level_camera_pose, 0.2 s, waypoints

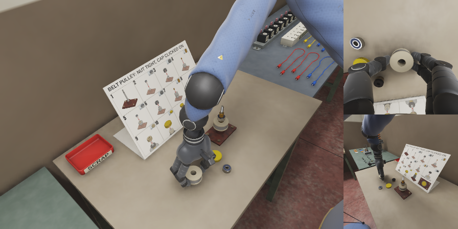R 27 712 482, 0 100 1, -86 0 -51, 48, tips 0 -35 176, 15 35 177, -15 36 178. Base. Camera 743, -5 67 74, 100 7 0
R507678370500600501414500449048t500500500i500500500m500500500 B500500500

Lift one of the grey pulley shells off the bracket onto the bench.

R507680370499600501414500449034t500503500i500497500m500497500
